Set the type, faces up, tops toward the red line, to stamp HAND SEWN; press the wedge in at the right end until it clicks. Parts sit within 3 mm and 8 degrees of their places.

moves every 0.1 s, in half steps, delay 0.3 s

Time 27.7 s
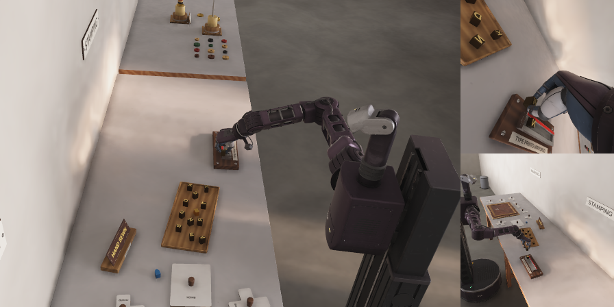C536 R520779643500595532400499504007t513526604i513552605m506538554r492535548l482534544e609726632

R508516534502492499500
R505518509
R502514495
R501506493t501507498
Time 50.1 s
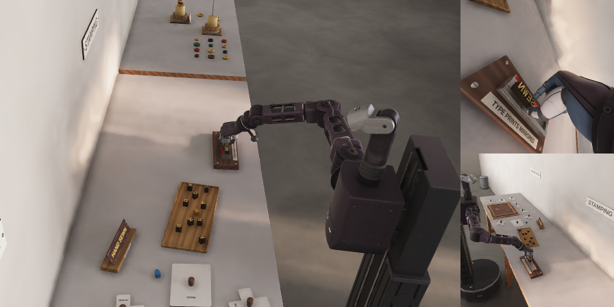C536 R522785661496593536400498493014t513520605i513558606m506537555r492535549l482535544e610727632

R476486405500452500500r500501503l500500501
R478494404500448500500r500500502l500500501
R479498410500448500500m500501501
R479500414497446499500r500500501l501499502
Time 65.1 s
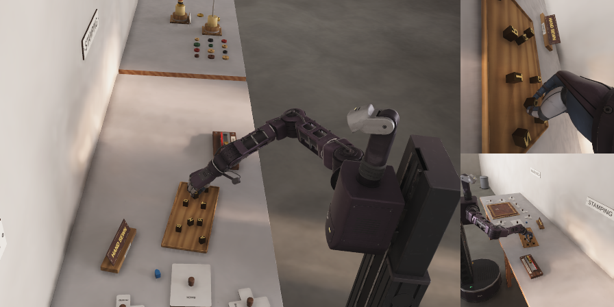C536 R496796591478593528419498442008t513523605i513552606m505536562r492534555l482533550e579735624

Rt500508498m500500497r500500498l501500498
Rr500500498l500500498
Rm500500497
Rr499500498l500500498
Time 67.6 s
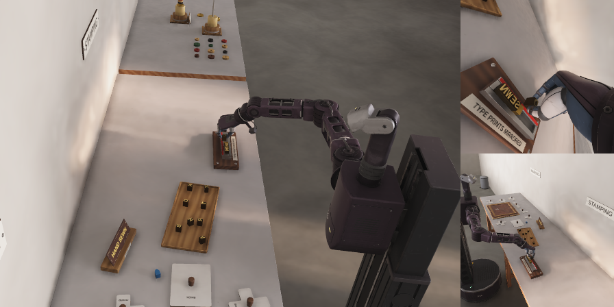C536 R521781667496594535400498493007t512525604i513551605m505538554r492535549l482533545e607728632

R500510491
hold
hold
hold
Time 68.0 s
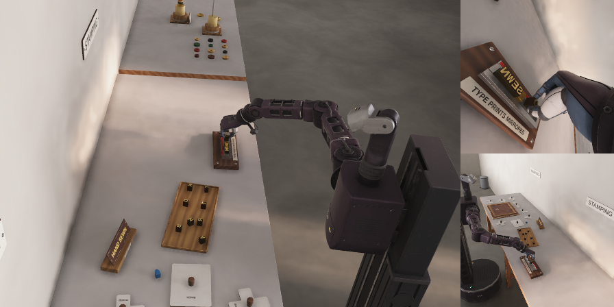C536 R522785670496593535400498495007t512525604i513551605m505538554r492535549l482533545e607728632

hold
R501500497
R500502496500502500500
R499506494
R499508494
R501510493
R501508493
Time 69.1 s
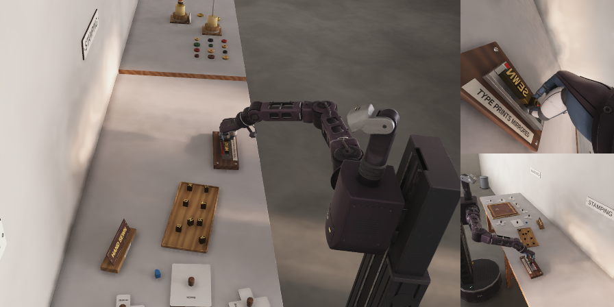C536 R522787669497593535400498496007t512525604i513551605m505538554r492535549l482533545e606729632

hold
Rt501504499i501496499
Rt500499500i500499500
R501496497t500498500i500502500
R501494497t500496500i500504500
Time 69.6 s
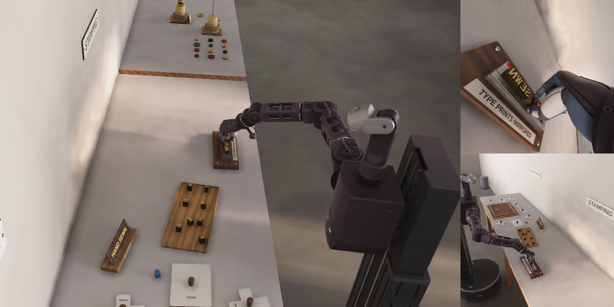C536 R522788669496593535400498496007t513525604i513551605m505538554r492535549l482533545e606729632

R501482497t500491500i500511500m500500502r500500502l500500501
R500470491502498499500t500493500m500499503r500498503l500500502
R494462471502486499500l500500503
R491464451500472500500t500499500m500500505r500498503
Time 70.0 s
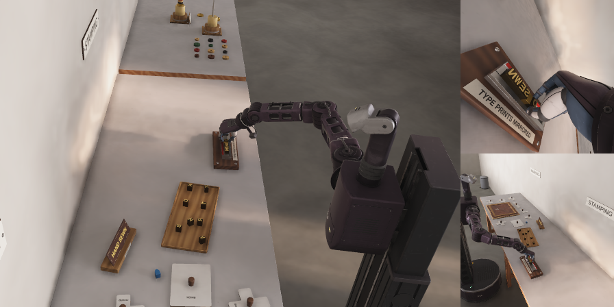C536 R522787668497593535400498496014t513520604i513556605m505538555r492535549l482533545e607729632

R486474433500460500500m500500505r500500502l500500502
R483486423500452500500r500500502
R482494421499448498500l500500501
R483498423499448498500m500500501r500500502l500500501
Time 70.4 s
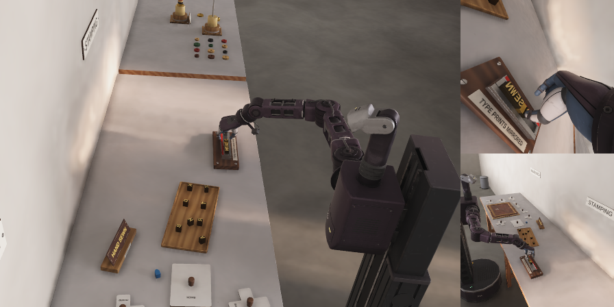C536 R520780660490593535402498478021t512516604i513563606m505537560r492533553l482533548e609727632

R485498427498448501500l500499502
R484500429498446501500
R486500433500446500500
R485500436499448498500
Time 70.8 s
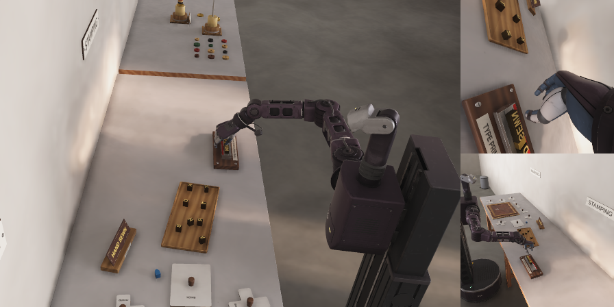C536 R516779644479593529417498444021t512516604i513563606m505537562r492533555l482533549e607728632

R485500436499448498500
R485500436500448500500
R484500434500446500500
R484500434500448500500e448504491
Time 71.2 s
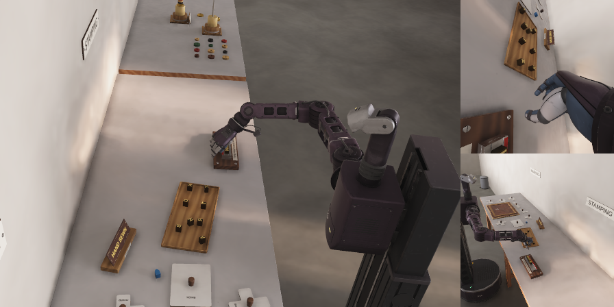C536 R513780630470594518445498417021t512516604i513563606m505537562r492533555l482532550e601729631

R483504432500450500500
R483510432502450499500
R485520436500454500500
R487528444500460500500
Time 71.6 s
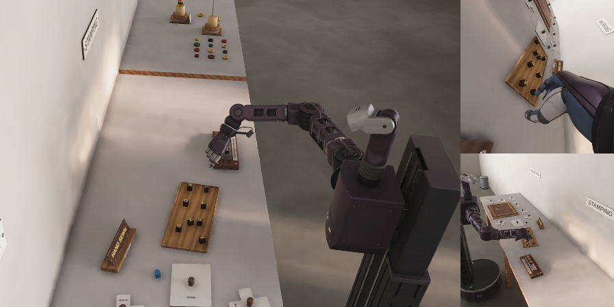C536 R509780616465594505480498402021t512516604i513563606m505537562r492533555l482532550e591731629

R490534458500468500500
R494536471500476500500
R499530485500484500500
R499522494502490499500
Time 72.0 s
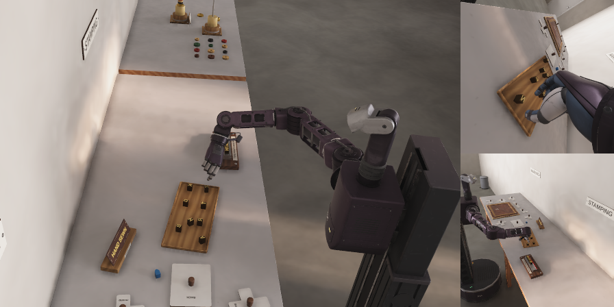C536 R506786604465594495510498401021t512516604i513563606m505537562r492533555l482532550e581734625

R501512497502494499500
hold
hold
hold
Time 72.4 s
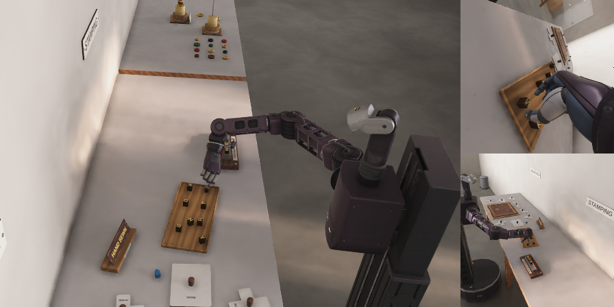C536 R505791602466594492519499402021t512516604i513563606m505537562r492533555l482532550e577737623

hold
R501508497t500505500i499495500
R501518497498500501500
R501520497t500505500i500495500
R501518497t500504500i500494500
R501510497t500504500i500494500
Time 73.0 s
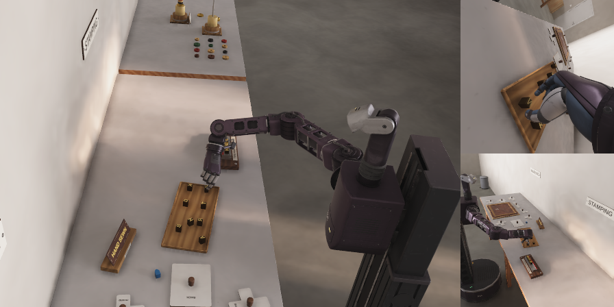C536 R505793602466594492519498402017t513519604i512560606m505537562r492533555l482532550e577738623

Rt500504500i500494500
Rt500504500i501494500
Rt500504500i501494500
Rt500502500i500496499
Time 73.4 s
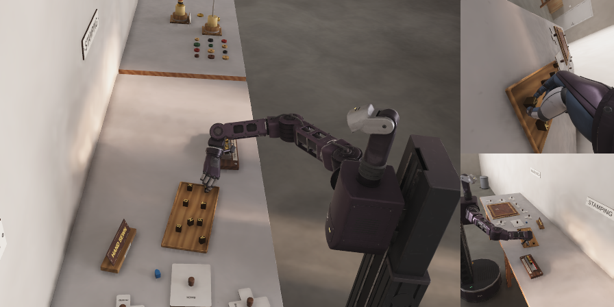C536 R505795601466594491519498402009t513524604i513554606m505537562r492533555l482532550e577739623

Rt501506498i501493497m500500499r500501499l501501498
Rt501508498i501492497m500500497r500500497
Rt501510497i502491497
Rm500500497l500500498
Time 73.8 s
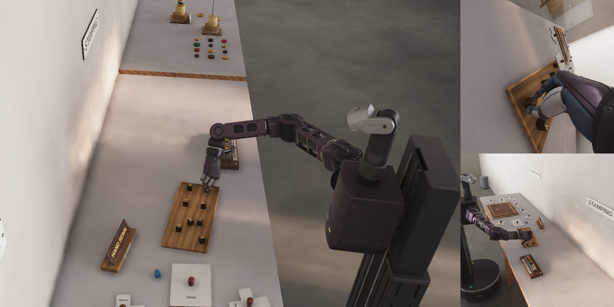C536 R505795601466594491519498402007t513524605i513551606m505537562r492533555l482533550e577739623

Ri501491498m500500497r500500498l500500498
Rr500500498
hold
R501496497m500500497r499501498l500500498
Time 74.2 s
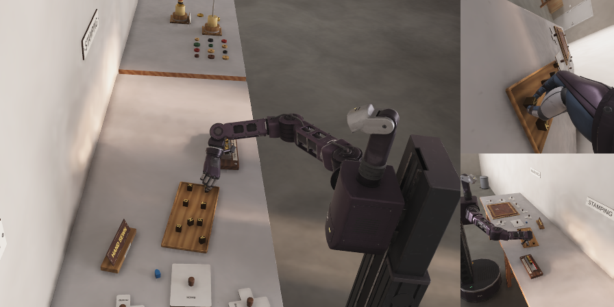C536 R505795602466594491519498402006t513525604i514551606m505537559r492533552l482533547e577739623

R501482497
R502466499500502500500
R505446511500514500500
R509434527500528500500r500501499l500501499e536466522
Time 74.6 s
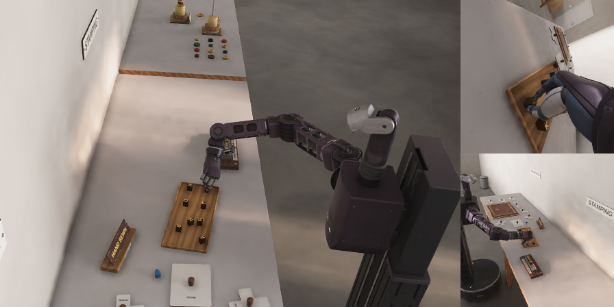C536 R505794601466594491519498402006t513525604i513551606m505537555r492534550l482533545e577738623

R514442549500540500500e549466525
R519458567500546500500
R519474576500552500500
R519486576500552500500
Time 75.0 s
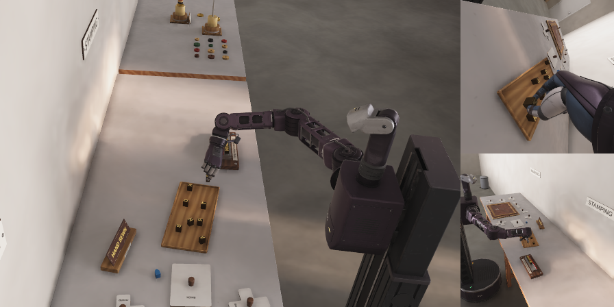C536 R507783608465594498501498400006t513525604i513551606m505537555r491535549l482534544e584733627

R517494572500552500500
R516498571500554500500
R517500568501554502500
R517498568501554502500
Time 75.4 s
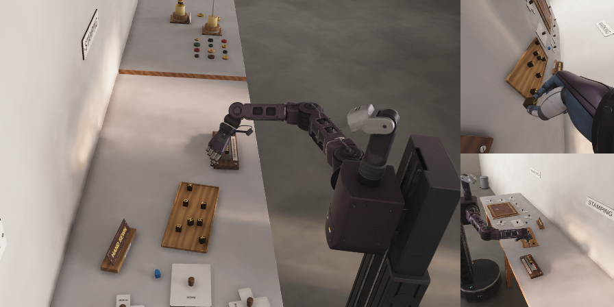C536 R511779624467594511464498407006t513525604i513551606m505537555r492535549l482534544e595730630

R514498567502552499500
R515498569502554499500
R516498571500554500500
R515498573500554500500
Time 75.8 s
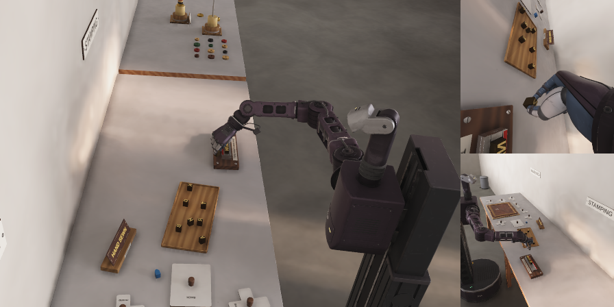C536 R514779640473594523431498428006t513525604i513551606m505537555r492535549l482534544e603729632

R515500573500552500500
R514500576503550501500
R516500575503546501500
R515502569500540500500
